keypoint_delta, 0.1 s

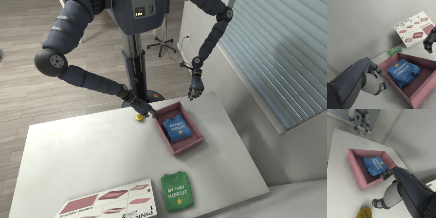R -57 789 462, 17 99 3, 89 -14 -44, 68, tips 15 6 124, 24 89 125, 6 91 125, -10 40 66, -22 39 60. L 205 745 555, -19 89 -41, -16 38 91, 7, tips 15 -31 124, 15 -62 125, 6 -43 74, -10 -40 66, -21 -39 60. Base. Camera 1677, 4 85 53, 100 -5 0

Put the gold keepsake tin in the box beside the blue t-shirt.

R484505504492496499488505510t500499500i500498500m500499500r500500501l501500500 L518486514504497490504499499t500500500i499500500m500500500l501500500 B500500500
